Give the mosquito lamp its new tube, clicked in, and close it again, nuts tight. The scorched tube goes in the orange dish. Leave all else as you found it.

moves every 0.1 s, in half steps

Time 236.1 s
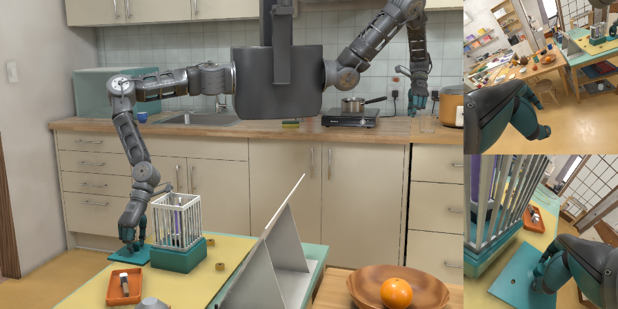C514 R423658593499600500460500408022t515521624i515573626m506544574r490540566e403550677 L677585729482598501508500600023t515480624i515427625m507457574r490460566e656481697

R500502500
Rt500505500i500493500
R500502500t500504500i500493500
Rt500504500i500493500
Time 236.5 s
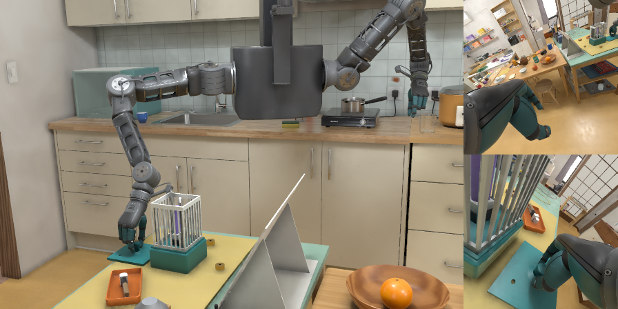C514 R423658592499600500460500408013t515527624i515565626m506544574r490540566e403550676 L677585729482598501508500600023t515480624i515427625m507457574r490460566e656481697

Rt500504500i501493500
Rt500504500i500497499
Rt500502500
Rt500504499i501493498m500500499r500500499
Rt500508498i502488497m500500497r500500497
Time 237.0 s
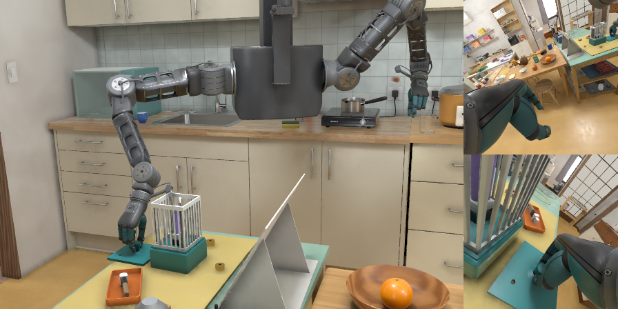C514 R423658592499600500460500408008t515530625i515561626m506544574r490540566e403550676 L677585729482598501508500600023t515480624i515427625m507457574r490460566e656481697

Rt501511497i503485496
Ri502487496m500500497r500500497
Rt501512497i502487496m500500497r500500497
Ri501487496m500500497
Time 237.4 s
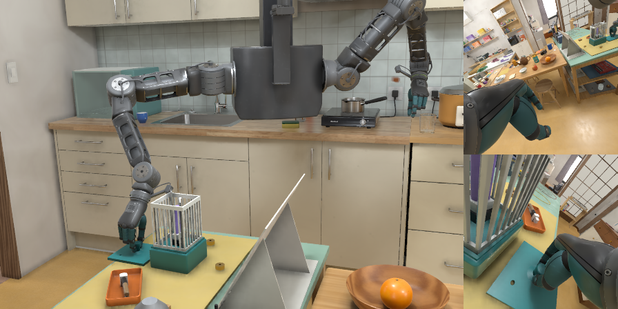C514 R423658592499600500460500408007t515530625i516559626m506544570r490540562e403550676 L677585729482598501508500600023t515480624i515427625m507457574r490460566e656481697

Rm500500497r500500497
R500494500
R500468500m500500497r500501497
R500436500
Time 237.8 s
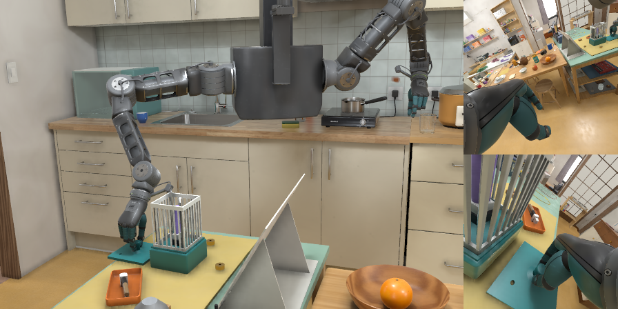C514 R424656593499600500460500408007t515529625i516559626m506544567r490541559e403550678 L678585729482598501508500600023t515480624i515427625m507457574r490460566e656481697

R498402499
R498382499m500500497r500501498
R501372498501500498500
R504372498501502498500
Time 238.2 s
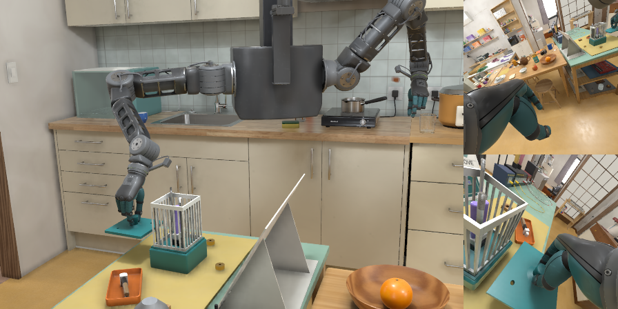C514 R423633592500600500460499408007t515529625i516559626m507544564r490542557e400546691 L677585729482598501508500600023t515480624i515427625m507457574r490460566e656481697

R510374494500510500500
R519378491500524500500
R541388482502552501500
R560404473502578501500
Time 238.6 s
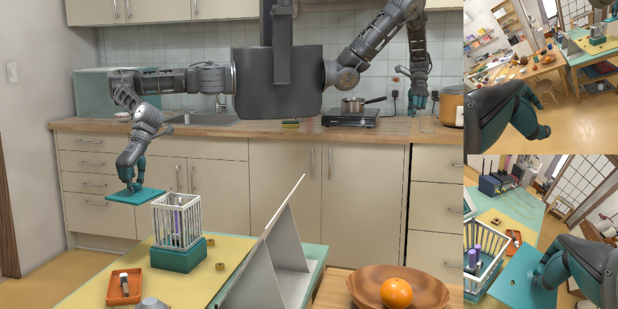C514 R427609591500600500444500417007t515530625i516559626m507544563r490542556e400544692 L677585729482598501508500600023t515480624i515427625m507457574r490460566e656481697

R578436462500600500500
R584468459502612501500e557482318 Le500500500
R587490459501616503500e581482316
R587496459501614505500e599482333
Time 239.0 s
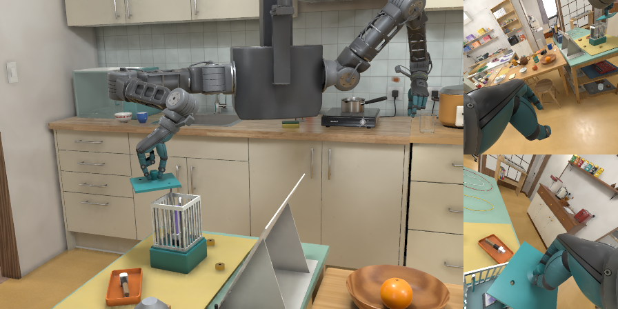C514 R443599584501600500403501477007t515530625i516559626m507544563r490542556e410542659 L678585729482598501508500600023t515480624i515427625m507457574r490460566e656481697

R584506464502608504500e605476362
R572510468501594503500e597466395
R542508481500558504500e562472442
R514508492e527482479
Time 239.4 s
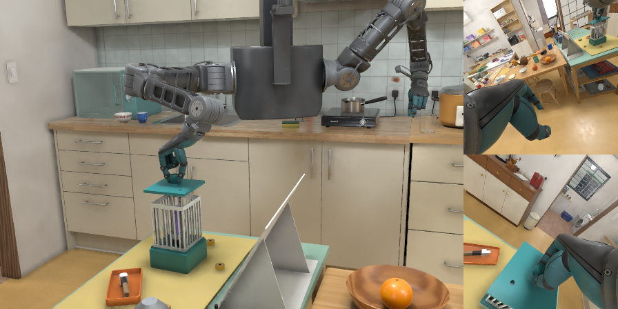C514 R458601577499600500408499539007t515529625i516559626m507544563r490542556e428536637 L678585729482598501508500600023t515480624i515427625m507457574r490460566e657481697

R500508500500504500500e508490495
Re499496502
hold
hold
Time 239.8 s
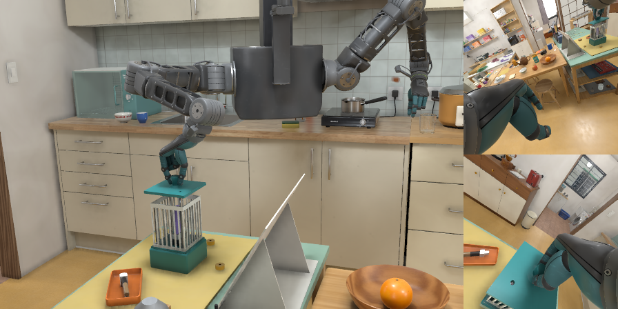C514 R458602577499600500409499541007t515530625i516559626m507544563r490542556e429535636 L678585729482598501508500600023t515480624i515427625m507457574r490460566e656481697

hold
hold
R498502499
R496504500499498497500e499492502
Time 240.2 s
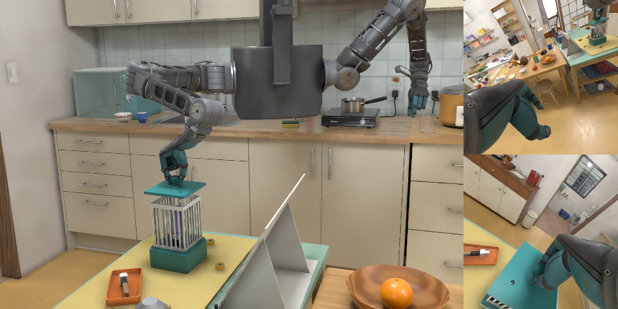C514 R457602577500600500409499541007t515530625i516559626m507544563r490542556e429535636 L678585729482598501508500600023t515480624i515427625m507457574r490460566e657481697

R496506500e498488503
R497506501e503488499
R500508500
R500508500
